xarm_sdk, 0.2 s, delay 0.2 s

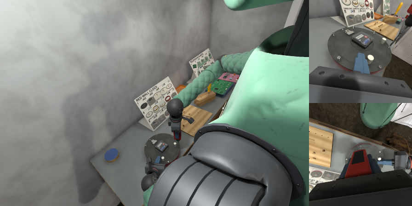R 440 -131 199, 0 0 -100, -51 86 0, 42. L 496 9 53, 47 -79 -40, -86 -51 0, 0. Base. Camera 68 314 888, 61 -52 -60, -72 -67 -16
right.set_servo_cartesian([440.2, -131.1, 198.5, -179.8, 0.0, -149.4])
right.set_gripper_position(324)
left.set_servo_cartesian([495.9, 8.9, 53.2, -179.4, -66.4, -59.6])
left.set_gripper_position(0)
base.move(0.0, 0.0, 0.0)

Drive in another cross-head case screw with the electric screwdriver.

right.set_servo_cartesian([441.0, -131.6, 190.5, -179.7, 0.2, -149.3])
right.set_gripper_position(247)
left.set_servo_cartesian([494.5, 9.1, 43.5, -179.9, -64.8, -59.3])
